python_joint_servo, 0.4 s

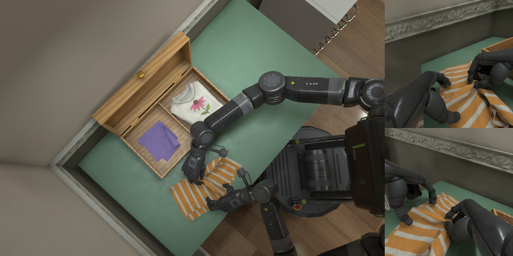R joints 73 17 -66 54 103 -55 -26, 617 6 796, -23 37 -90, 62 77 16, 0, tips 17 47 120, 23 58 126, 3 48 121, -10 43 56, -22 42 51. L joints 68 26 -78 106 17 -93 118, 557 67 805, 33 -26 -91, -77 -63 -9, 68, tips 15 -5 125, 24 -88 126, 6 -88 125, -10 -40 66, -22 -39 59. Torso joints 212. Base. Camera 654 6 2115, -1 -15 -99, -100 6 0
right.servo_j([1.274, 0.293, -1.147, 0.939, 1.794, -0.955, -0.458])
right.gripper.move(0.000)
right.move_thumb(0.017, 0.047, 0.120)
right.move_index(0.023, 0.058, 0.126)
right.move_middle(0.003, 0.048, 0.121)
right.move_ring(-0.010, 0.043, 0.056)
right.move_little(-0.022, 0.042, 0.051)
left.servo_j([1.193, 0.459, -1.355, 1.856, 0.295, -1.631, 2.065])
left.gripper.move(0.068)
left.move_thumb(0.015, -0.005, 0.125)
left.move_index(0.024, -0.088, 0.126)
left.move_middle(0.006, -0.088, 0.125)
left.move_ring(-0.010, -0.040, 0.066)
left.move_little(-0.022, -0.039, 0.059)
torso.move(0.212)
base.move(0.000, 0.000, 0.000)

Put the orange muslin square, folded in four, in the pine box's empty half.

right.servo_j([1.273, 0.292, -1.148, 0.935, 1.794, -0.956, -0.459])
right.move_thumb(0.019, 0.070, 0.107)
right.move_index(0.020, 0.039, 0.117)
right.move_middle(0.005, 0.040, 0.117)
right.move_ring(-0.011, 0.043, 0.056)
right.move_little(-0.021, 0.041, 0.051)
left.servo_j([1.192, 0.445, -1.357, 1.841, 0.291, -1.629, 2.065])
left.move_middle(0.006, -0.089, 0.125)
left.move_ring(-0.010, -0.040, 0.065)
left.move_little(-0.021, -0.039, 0.059)
